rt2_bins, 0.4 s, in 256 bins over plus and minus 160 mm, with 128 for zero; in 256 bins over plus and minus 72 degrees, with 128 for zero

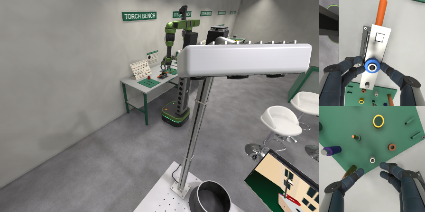R 505 -363 884, 0 0 -100, -88 48 0, 34, tips 0 -26 145, 12 26 146, -12 25 147. L 427 -100 936, -3 0 -100, 99 10 -3, 34, tips 0 26 144, 12 -29 147, -12 -21 145. Base. Camera -1060 1830 1866, 51 -63 -59, -77 -64 1

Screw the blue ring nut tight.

0 128 128 128 128 128 128 185 128 128 128 128 128 128 128 128 128 127 129 128 128 127 207 187 128 133 130 128 135 128 128 123 130 128 128 128
